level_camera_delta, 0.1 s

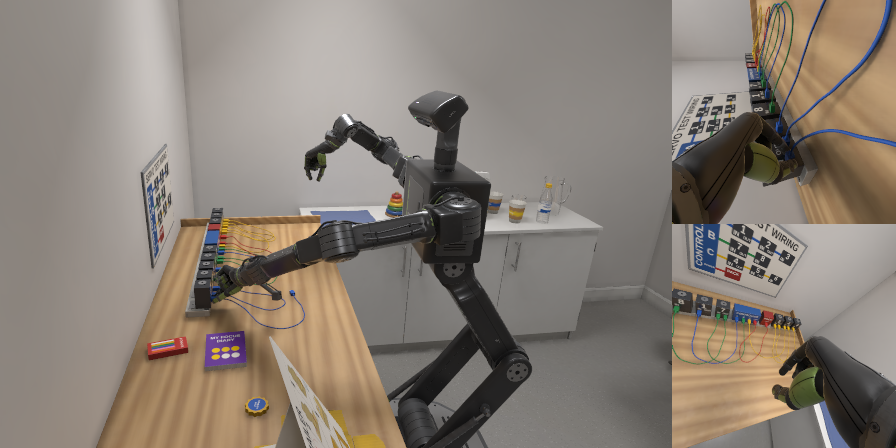R -65 450 1692, -4 100 -4, -91 -2 42, 7, tips 15 31 125, 15 63 125, 7 44 74, -10 40 66, -21 39 59. L -344 728 1293, -75 65 -8, 12 1 -99, 3, tips 17 -32 125, 16 -55 125, 7 -45 63, -10 -43 56, -22 -42 51. Base. Camera 781, 1 35 94, 100 -3 0

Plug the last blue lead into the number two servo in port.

R497501500500500500499t500500500i500501500m500500499r500500500l500500499 L500501498499499501497t500472489i505523489m500500500r500500500l501501501 B500500500
